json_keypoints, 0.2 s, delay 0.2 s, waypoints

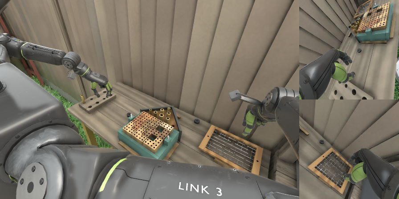R 541 -436 189, -1 0 -100, 99 16 -1, 24, tips 15 20 124, 15 74 126, 6 44 74, -10 40 66, -22 39 59. L 392 216 134, 1 -1 -100, -72 70 -1, 31, tips 15 -24 124, 23 -70 126, 6 -70 125, -10 -40 66, -22 -39 60. Base. Camera 35 -378 593, 63 48 -60, 61 -79 1
{"right": {"points": [541.4, -435.5, 309.5, 518.8, -439.5, 189.6, 562.3, -432.3, 189.3], "thumb": [15.4, 19.6, 124.2], "index": [15.0, 73.8, 125.7], "middle": [6.4, 43.6, 74.1], "ring": [-10.2, 40.1, 66.2], "little": [-21.8, 39.3, 59.3]}, "left": {"points": [390.3, 216.6, 253.6, 373.5, 233.7, 133.2, 410.3, 197.9, 134.0], "thumb": [15.0, -23.8, 124.4], "index": [23.2, -70.2, 125.7], "middle": [6.3, -70.2, 125.3], "ring": [-9.9, -40.3, 65.7], "little": [-21.5, -39.1, 59.6]}, "base": [0.0, 0.0, 0.000]}

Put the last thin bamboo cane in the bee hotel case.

{"right": {"points": [541.6, -435.6, 309.7, 519.0, -439.6, 189.8, 562.7, -432.7, 189.5], "thumb": [15.5, 19.3, 124.2], "index": [14.7, 74.3, 125.6], "middle": [6.4, 43.7, 74.3], "ring": [-10.3, 41.1, 65.6], "little": [-21.0, 39.4, 58.7]}, "left": {"points": [356.1, 330.2, 249.8, 340.7, 347.1, 129.2, 377.4, 311.0, 130.4], "thumb": [15.0, -23.3, 124.4], "index": [23.2, -70.3, 125.7], "middle": [6.2, -71.1, 125.3], "ring": [-10.0, -40.2, 65.6], "little": [-21.1, -39.2, 59.1]}, "base": [0.1, 0.6, 0.000]}
